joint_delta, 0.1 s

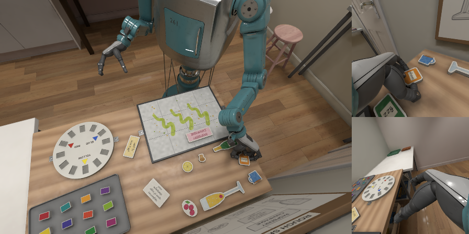R joints -7 15 -15 144 -16 -70 98, 440 -191 119, 65 51 -56, 58 -81 -7, 96, tips 15 -12 123, 21 106 124, 4 106 125. L joints 11 29 -1 102 -17 -98 123, 447 508 -6, 46 21 -86, 43 -90 1, 26, tips 16 -18 106, 16 -75 107, 6 -43 74. Torso joints 284. Base. Camera 734 329 676, -40 -23 -89, -53 84 2

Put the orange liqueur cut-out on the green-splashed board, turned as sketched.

R501500500500500499500500 L500499499495499503502497t500497500i500503500m500500499 B500500500
